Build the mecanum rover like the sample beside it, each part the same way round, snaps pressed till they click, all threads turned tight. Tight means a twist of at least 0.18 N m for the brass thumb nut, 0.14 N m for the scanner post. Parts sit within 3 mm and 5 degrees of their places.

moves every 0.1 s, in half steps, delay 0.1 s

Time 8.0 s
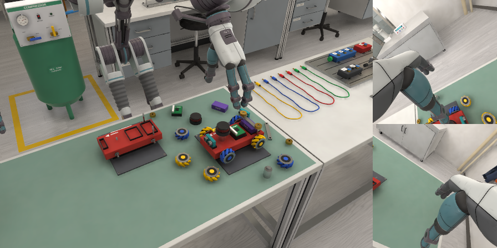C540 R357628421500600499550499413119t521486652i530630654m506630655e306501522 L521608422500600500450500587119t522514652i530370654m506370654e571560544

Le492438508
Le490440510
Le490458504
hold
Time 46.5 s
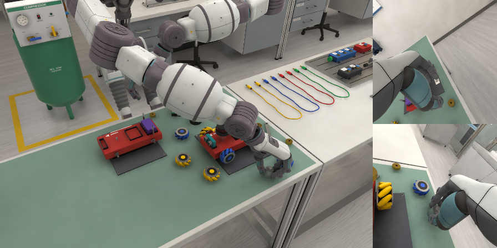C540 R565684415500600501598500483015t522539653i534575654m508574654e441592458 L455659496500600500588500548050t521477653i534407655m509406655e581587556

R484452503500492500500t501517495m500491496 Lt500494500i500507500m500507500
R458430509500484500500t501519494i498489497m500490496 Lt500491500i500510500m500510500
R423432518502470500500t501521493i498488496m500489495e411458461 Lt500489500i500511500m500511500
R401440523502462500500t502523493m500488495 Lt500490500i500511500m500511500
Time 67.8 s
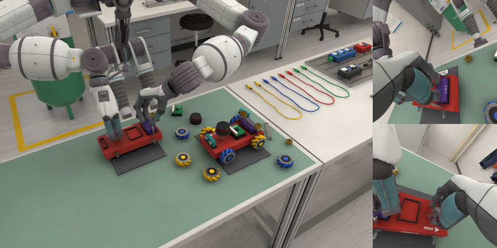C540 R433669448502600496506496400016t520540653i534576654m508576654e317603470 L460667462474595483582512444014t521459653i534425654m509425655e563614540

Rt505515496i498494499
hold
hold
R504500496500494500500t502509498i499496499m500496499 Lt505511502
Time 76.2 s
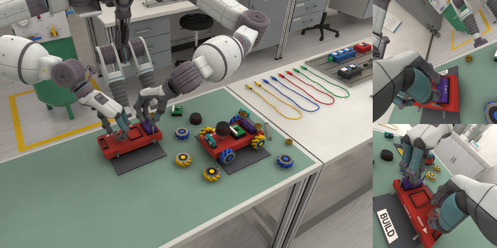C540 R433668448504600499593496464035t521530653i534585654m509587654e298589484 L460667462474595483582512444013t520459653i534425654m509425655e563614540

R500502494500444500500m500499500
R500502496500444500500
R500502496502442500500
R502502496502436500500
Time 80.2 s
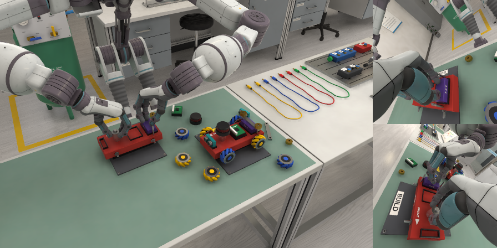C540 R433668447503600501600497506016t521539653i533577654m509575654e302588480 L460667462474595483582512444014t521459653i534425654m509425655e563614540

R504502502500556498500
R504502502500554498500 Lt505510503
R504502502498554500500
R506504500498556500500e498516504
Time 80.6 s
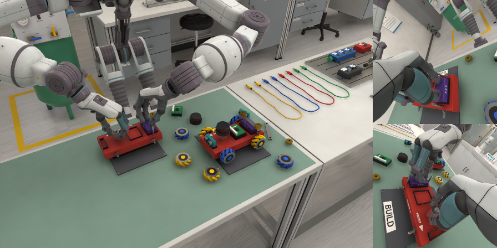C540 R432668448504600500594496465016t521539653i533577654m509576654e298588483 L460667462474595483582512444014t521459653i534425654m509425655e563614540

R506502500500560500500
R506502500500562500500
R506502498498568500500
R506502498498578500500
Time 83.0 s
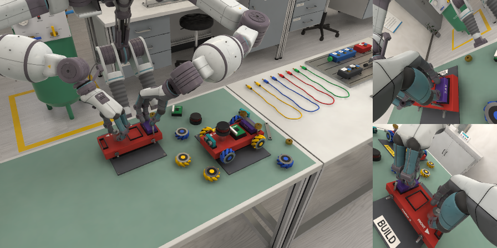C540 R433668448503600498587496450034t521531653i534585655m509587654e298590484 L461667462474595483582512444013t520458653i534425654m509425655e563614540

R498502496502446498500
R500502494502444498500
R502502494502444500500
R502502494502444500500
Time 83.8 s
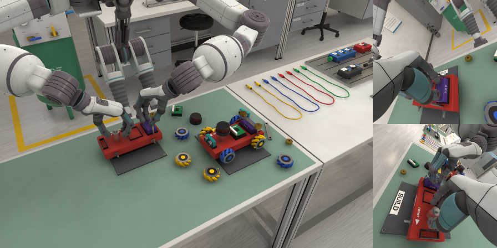C540 R433668448505600501593495535035t521531653i534586655m509586654e308593475 L460667462474595483582512444013t520459653i534425654m509425655e563614540

R504502494502400502500
R504502496502388504500e606528429
R504502496502382504500
R504502494502382504500e616516438
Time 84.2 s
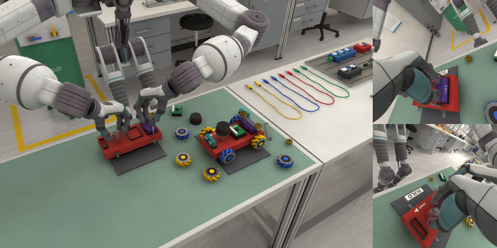C540 R433668447503600503544495590035t521530653i534586655m509586654e327599462 L460667462474595483582512444013t521458653i534425654m509425655e563614540

R504502496500382504500
R504500496500382504500e601506457
R502502496500380504500e591498465 Lt506511503
R502500496500398504500
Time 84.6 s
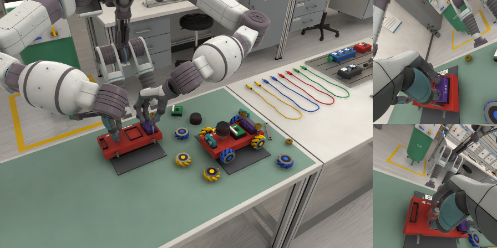C540 R433668447500600504459496591035t521530653i534586655m509586654e347600453 L461667462474595483582512444013t521458653i534425654m509425655e563614540

R502500498498444506500
hold
R500504496500498502500
Lt506511502
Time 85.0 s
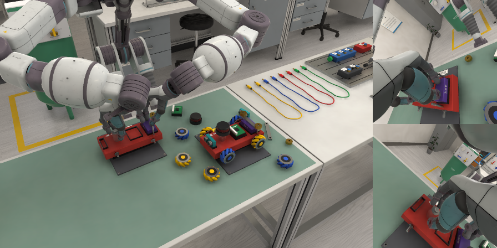C540 R433668447497600503430496571035t521530653i534586655m509586654e352600452 L460667462474595483582512444013t520459653i534425654m509425655e563614540

hold
Rt500502500i500497500m501498500
R500502498t500506500i500494500m501495500e500488498
R500502498500502500500t500509500i500491500m500491500e502480496
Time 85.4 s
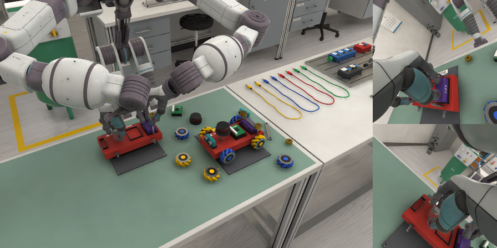C540 R434668447497600503430496571033t521531653i534584655m509585654e352599451 L460667462474595483582512444013t520459653i534425654m509425655e563614540

Rt500510500i500495500m500489500e502480496
Rt500503500i500495500m500495500e502482496
Rt500498500i500496500m500496500
R500504496500518500500t500504499i500497499m500499499e496478498
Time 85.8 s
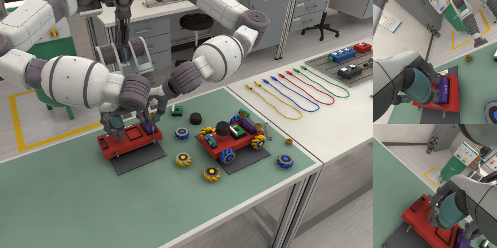C540 R434668447497600503430496572019t521538654i534577655m509577655e352596451 L460667462474595483582512444013t520459653i534425654m509425655e563614540

R500504496500556500500t501511497i499496498m499496498e474478505
R498502496500588500500t502517495i499494497m499495497
R498502496502600500500t502515496m499494497
R498500498502600498500i499493498m500494498
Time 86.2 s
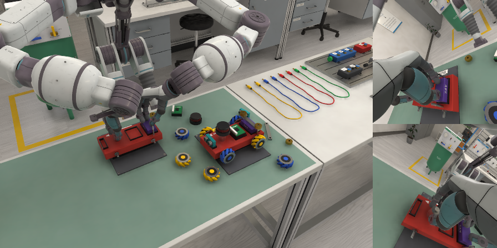C540 R433669447498600503469496595016t521539653i534576654m509576654e343594453 L461667462474595483582512444013t521459653i534425654m509425655e563614540

R498500500500602498500
R498500500500606498500e398494551
R498500500500608498500
R498500500500608496500
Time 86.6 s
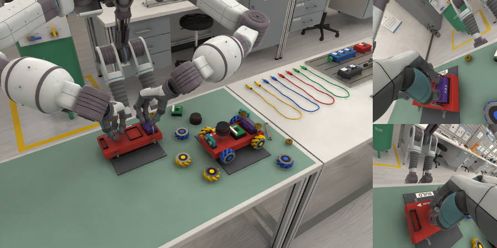C540 R433669447500600503543497590016t521539653i534576654m509576654e324593463 L460667462474595483582512444013t521459653i534425654m509425655e563614540

R500500500500604496500e402480567
R500500502500600496500
R502500500500586496500
R502502500500572496500
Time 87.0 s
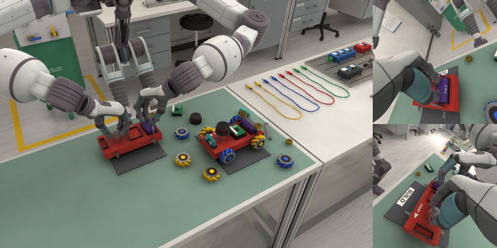C540 R433669447503600502593497536016t521539653i534576654m509576654e307590476 L460667462474595483582512444014t521459653i534425654m509425655e563614540

R502502500500566498500
R502502502500562498500
R504502502500558498500
R504502500500554498500
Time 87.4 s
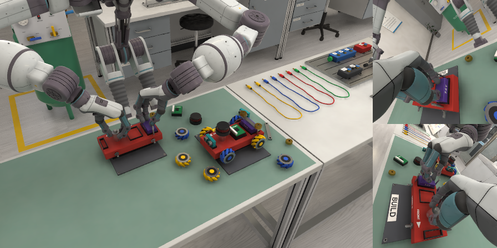C540 R433669447504600500599496490016t520539653i534575654m509576654e300588482 L460667462474595483582512444014t521459653i534425654m509425655e563614540

R504502500498554498500
R504502500498556500500t504515496
R504502500500558500500e498522504
R506502500500560500500
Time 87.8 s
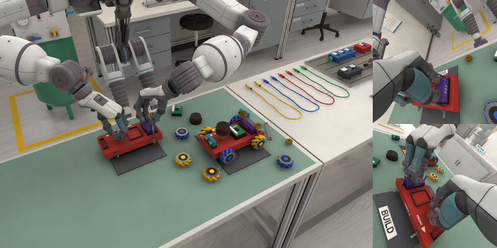C540 R433669448504600499587496451016t520539653i534575654m509576654e298590484 L460667462474595483582512444014t521459653i534425654m509425655e563614540

R506502500498564500500
R506500498498574500500 Lt505510503
R506500498498584500500
R506502498498592500500
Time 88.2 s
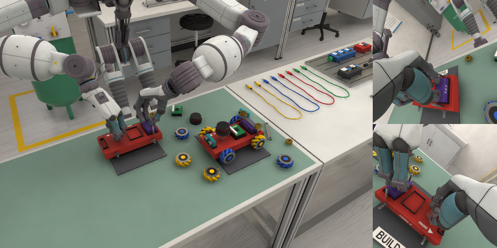C540 R433669448503600497552496415016t520539653i534575654m509576654e305597479 L460667462474595483582512444014t521459653i534425654m509425655e563614540

R506500496498598502500e596562433 Lt506509502
R506500496498578502500
R506500496498540504500
Rt505515496
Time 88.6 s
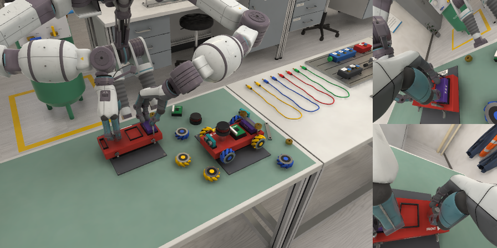C540 R433669448501600496495496400016t520539653i534575654m509576654e319606469 L461667462474595483582512444013t521458653i534425654m509425655e563614540

hold
Lt505510502
R504500496500498500500t502507498i499497499m500497499
R504500496500492500500t499500500i500499500m500499500
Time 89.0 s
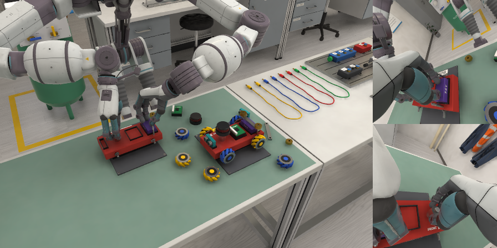C540 R433669448500600496494496400016t521539653i534576654m509576654e320606469 L460667462474595483582512444014t521459653i534425654m509425655e563614540

R504500496500468500500t500499500i500501500m500501500
R502502498500432500500
R500502498500410498500t501500500i500502500m500501500
R498500498502410496500i500502500m500501500e420438558
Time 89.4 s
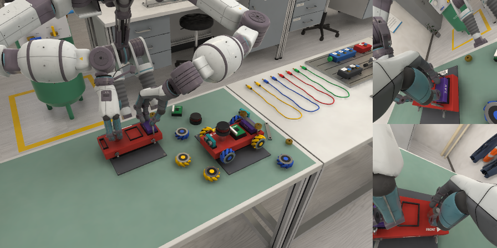C540 R434669448500600496528496404020t520537653i534576654m509578655e308600476 L461667462474595483582512444013t520458653i534425654m509425655e563614540

R496500498502416496500t499496499i500505500m500505499
R498500496502422498500t500492499i500507500m500509499
R500502496502432498500t500493500i500507501
R500502494502442496500t501496501m500504501
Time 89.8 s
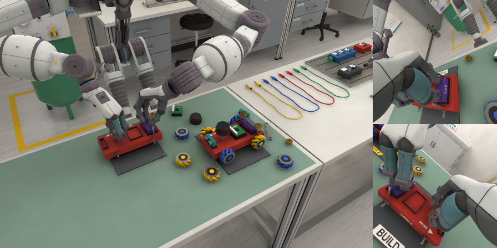C540 R433669448502600497578496437031t520532653i534582654m509584654e299592483 L460667462474595483582512444014t520459653i534425654m509425655e563614540

R498502494502444496500t501500501m500500501 Lt506510503
R498502494502444498500
R500502494502444500500 Lt506509503
R500502494502444500500
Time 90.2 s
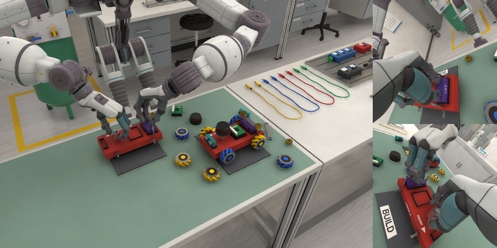C540 R433668448504600499596496474035t521530654i534585655m509586655e299590483 L460667462474595483582512444014t520459653i534425654m509425655e563614540

R500502494502444500500
R500502494502444500500e527508475
R502502496502436500500
R502502496502428500500 Lt506510502
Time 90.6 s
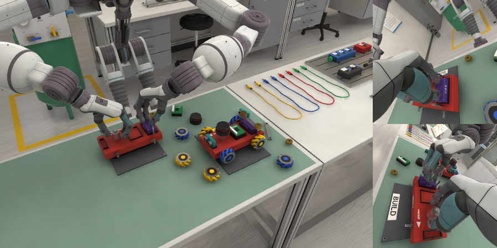C540 R433668447504600500599496516035t521530654i534585655m509586655e304592478 L460667462474595483582512444013t520459653i534425654m509425655e563614540

R502504496504422500500
R502502494504408502500e574524442
R502502494502392502500
R504502496502384502500e610524429
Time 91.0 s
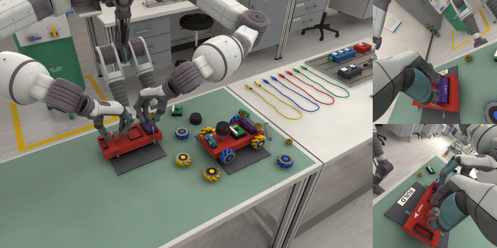C540 R433668447504600503570495571035t521530654i534585655m509586655e319598467 L460667462474595483582512444014t520459653i534425654m509425655e563614540

R504502496502382504500
R504500496500382504500e616514442
R504502496500382504500
R504500496500380504500e597502461
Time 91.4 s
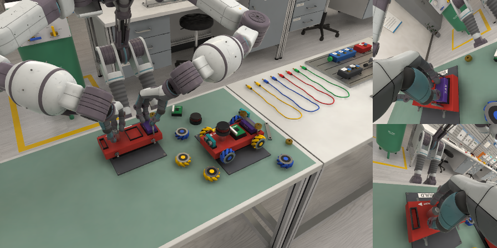C540 R433669447502600504491496600035t521530654i534585655m509586655e340601456 L461667462474595483582512444013t521458653i534425654m509425655e563614540

R504502498500384506500
R504500498498420506500
Lt506511502
R498500496500494502500
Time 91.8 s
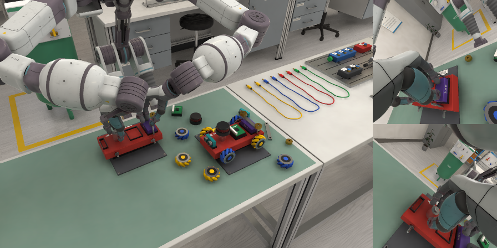C540 R434669447498600503430496572035t521530654i534585655m509586655e352601452 L461667462474595483582513444013t520458653i534425654m509425655e563614540

hold
Lt506510503
Rt500502500i499497500m500499500 Lt506510503
Rt500506500i499494500m500495500e504488496
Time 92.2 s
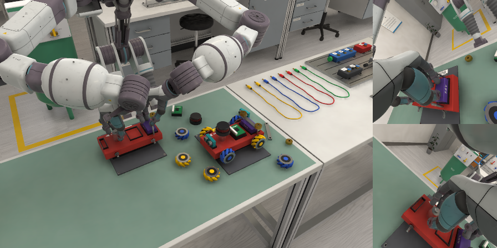C540 R433668447497600503430496571034t521530654i534585655m509586655e352601452 L460667462474595483582512444014t521459653i534425654m509425655e563614540

Rt500509500i500493500m500492500
Rt500506500i500493500m500489500e502480496
R500504498500502500500t500505500i500493500m500494500
Rt500502499i500497499m500499499e502480496
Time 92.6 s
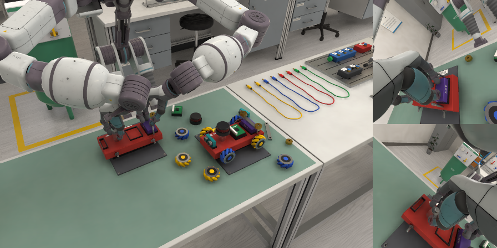C540 R434668447497600503430496572020t521537654i534578655m509577655e352598451 L460667462474595483582512444014t521459653i534425654m509425655e563614540

R500504498500504500500t501513496i499494497m500496497 Lt506510503
R502502496500534500500t502523492i498491496m500491495e484490503
R500502496500576500500t502523492i498490496
R498502496502600500500i498489497e437500522
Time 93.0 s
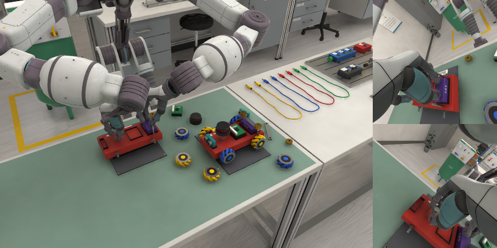C540 R434669447497600503445496583016t522540653i534576654m509577654e348596452 L461667462474595483582512444013t521458653i534425654m509425655e563614540

R498502498502606498500t502524492i498487496m499489496
R498500500500606498500t503527490i498486495m499488495e409496539 Lt506511502
R498500500500606498500t504530488i497485494m499486494
R500502500500608498500i497486495e396488555
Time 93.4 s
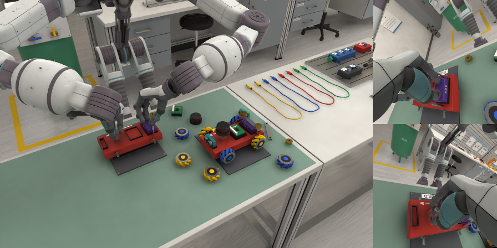C540 R433669447499600504519496598015t521540653i534575654m509576653e330595460 L460666462474595483582512444013t521459653i534425654m509425655e563614540

R500502500500608496500 Lt506511502
R500500502500604496500m499488495
R502500500500600496500e414476563
R502500500500588496500
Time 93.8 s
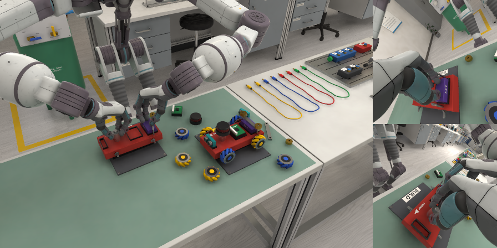C540 R433669447502600503583496555015t521540653i534575654m508576653e310591472 L460667462474595483582512444014t521459653i534425654m509425655e563614540

R502502502498574498500
R504502502498566498500
R504502500498562498500
R504502500498556498500 Lt506509502
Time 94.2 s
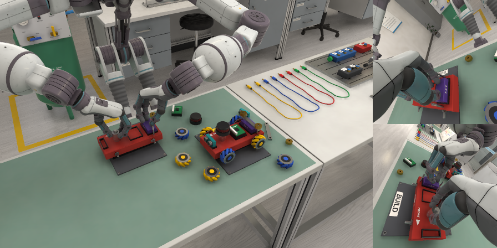C540 R433669447504600501600496503014t521540652i534575654m508575653e301588481 L460667462474595483582512444014t521459653i534425654m509425655e563614540

R504502500498554500500
R504502500498552500500
R506502500498554500500
R506502500498556500500e498520504
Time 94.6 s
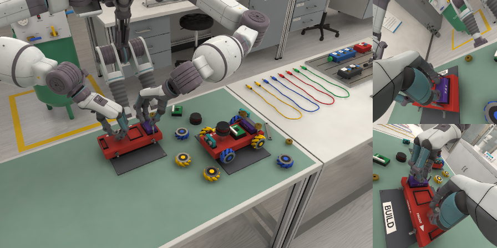C540 R433669448504600499593496464014t519540652i534575654m508576653e298588483 L460667462474595483582512444014t521459653i534425654m509425655e563614540

R504502498498560500500
R504502498498562500500t509530489m500487494 Lt506509503
R506500496498570502500
R504500496498582502500 Lt506508503
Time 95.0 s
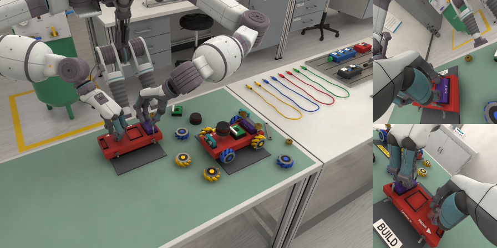C540 R433669448504600498568496427014t516541652i534573654m509577654e301593481 L460667462474595483582512444014t521459653i534425654m509425655e563614540

R504500496498590502500
R504500494498598502500t515530489m499484493
R504500494498590504500
R502500494498554504500t520529489
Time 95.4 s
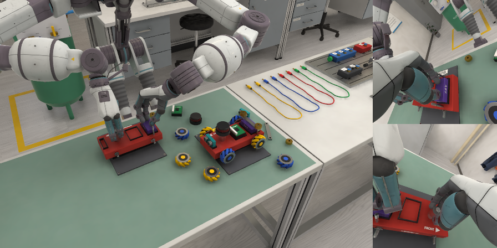C540 R434669448503600497509496400012t511542651i534571653m509579654e316606471 L461667462474595483582512444013t520458653i534425654m509425655e563614540

R498498494498520504500 Lt506510502
R496498496t524529489i497493497m498482492
Rt525530489m498481492
Rt517520495i498495498m499487495
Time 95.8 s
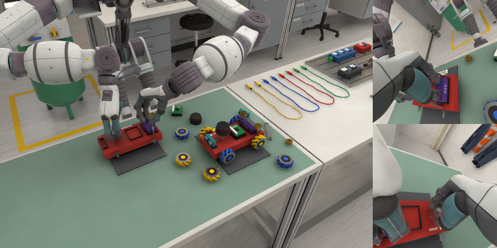C540 R434669448501600496495496400011t509542651i534569653m509579654e319608469 L461667462474595483582512444013t520458653i534425654m509425655e563614540

R498500494t504504499i500499499m500497499 Lt506510502
R496502494t500499500i501500500m501500500
R496504494i500501500m500501500 Lt506511502
Rt501500500
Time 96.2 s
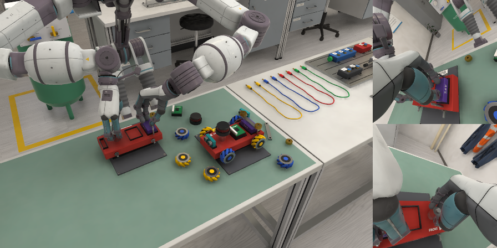C540 R434669448501600495494495400015t508540651i535571653m510580655e320608469 L460667462474595483582512444014t520459653i534425654m509425655e563614540

R498506496t501500500i499501500m500502500
R498492496t501497500i500503500m500504500
R500448496t506492501i500511500m500507500e500476494
R500420498t511489502i500514501m500507500e500468492 Lt506510503
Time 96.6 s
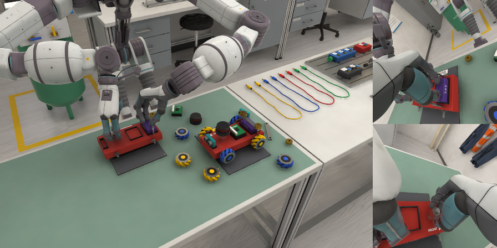C540 R434665448501600495493495400022t510537651i535575653m510584655e320606468 L460667462474595483582512444014t520459653i534425654m509425655e563614540

R500444498t510493502i499512501m499504500e500478494
R500486498i499505501m499500500
Rt503500500 Lt506509502
Rt502501500i500499500m500498500 Lt507509502
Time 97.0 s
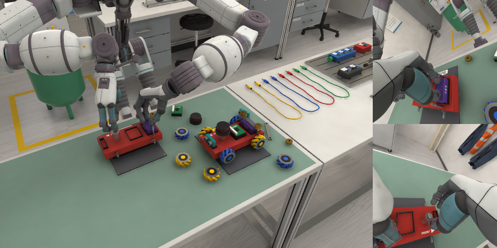C540 R433657448501600495493495400036t520530653i534586654m509587654e319603468 L460667462474595483582512444014t520459653i534425654m509425655e563614540

Ri500499500
hold
Rt500498501i499503501m500498499
Rt500487502i497516503m499485489
Rt500471502i496529502m498473469
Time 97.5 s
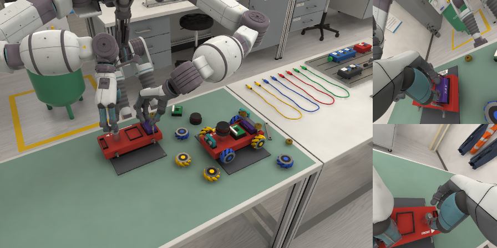C540 R433657448501600495493495400038t521527654i533590656m509582652e320603468 L460667462474595483582512444014t520459653i534425654m509425655e563614540

Rt501464499i492534499m499474453
Rt501468497i493529496m500483456
Ri492516496m501494473 Lt507509503
Rt500491498m501498489
